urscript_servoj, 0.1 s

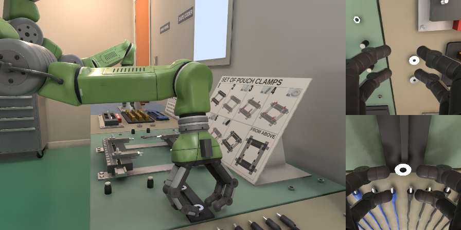R joints 13 -21 56 57 17 -107 20, 446 -362 19, 0 -31 -95, 100 0 0, 30, tips 18 -23 130, 18 23 131, -18 22 131, -18 -23 131. L joints 32 -10 54 69 118 150 -9, 428 412 129, 0 0 -100, 9 100 0, 33, tips 18 25 147, 18 -24 147, -18 -24 146, -18 25 147. Torso joints 767. Base. Camera 261 -711 273, 33 93 -18, 94 -33 1
servoj([0.2349, -0.3593, 0.9778, 1.0021, 0.2934, -1.8739, 0.3574]) # right
rq_move(194) # right
set_thumb([0.018, -0.023, 0.130]) # right
set_index([0.018, 0.023, 0.131]) # right
set_middle([-0.018, 0.022, 0.131]) # right
set_ring([-0.018, -0.023, 0.131]) # right
servoj([0.5575, -0.1729, 0.9418, 1.2123, 2.0668, 2.6193, -0.1540]) # left
rq_move(188) # left
set_thumb([0.018, 0.025, 0.147]) # left
set_index([0.018, -0.024, 0.147]) # left
set_middle([-0.018, -0.024, 0.146]) # left
set_ring([-0.018, 0.025, 0.147]) # left
set_torso([0.767])
set_base([0.000, 0.000, 0.0000])

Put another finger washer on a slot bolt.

servoj([0.2352, -0.3607, 0.9787, 1.0035, 0.2937, -1.8741, 0.3568]) # right
rq_move(207) # right
set_thumb([0.018, -0.019, 0.130]) # right
set_index([0.018, 0.019, 0.131]) # right
set_middle([-0.018, 0.018, 0.131]) # right
set_ring([-0.018, -0.019, 0.131]) # right
rq_move(186) # left
set_index([0.018, -0.025, 0.147]) # left
set_middle([-0.018, -0.024, 0.147]) # left
set_ring([-0.018, 0.024, 0.147]) # left
set_base([0.000, 0.000, -0.0002])
